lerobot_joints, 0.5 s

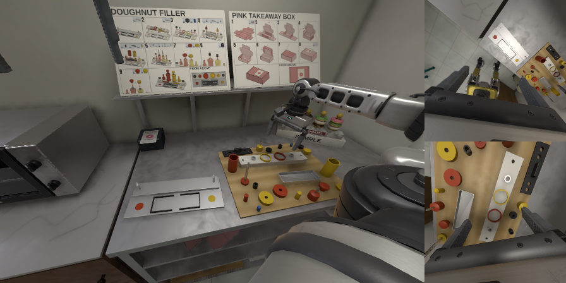R joints 75 99 -77 89 -82 85 79, 316 -574 148, 7 8 -99, 100 0 7, 110. L joints 149 -7 -125 53 -22 102 -132, 402 -31 468, 0 0 -100, 0 -100 0, 110. Torso joints 440. Base. Head -38 36. Camera 109 -53 488, 64 -49 -59, -61 -79 0
{"right_j1.pos": 74.9, "right_j2.pos": 99.4, "right_j3.pos": -77.2, "right_j4.pos": 88.5, "right_j5.pos": -82.0, "right_j6.pos": 85.0, "right_j7.pos": 78.9, "right_grip.pos": 100, "left_j1.pos": 149.2, "left_j2.pos": -6.9, "left_j3.pos": -124.7, "left_j4.pos": 53.4, "left_j5.pos": -21.8, "left_j6.pos": 101.9, "left_j7.pos": -132.0, "left_grip.pos": 100, "t1.pos": 439.6, "forward.pos": 0.0, "left.pos": 0.0, "turn_left.pos": 0.0, "pan.pos": -37.5, "tilt.pos": 36.0}

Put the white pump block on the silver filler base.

{"right_j1.pos": 76.8, "right_j2.pos": 95.8, "right_j3.pos": -83.1, "right_j4.pos": 86.5, "right_j5.pos": -86.0, "right_j6.pos": 82.9, "right_j7.pos": 101.1, "right_grip.pos": 100, "left_j1.pos": 149.1, "left_j2.pos": -6.9, "left_j3.pos": -124.7, "left_j4.pos": 53.4, "left_j5.pos": -21.8, "left_j6.pos": 101.9, "left_j7.pos": -132.0, "left_grip.pos": 100, "t1.pos": 439.4, "forward.pos": 0.0, "left.pos": 0.0, "turn_left.pos": 0.0, "pan.pos": -37.5, "tilt.pos": 36.0}
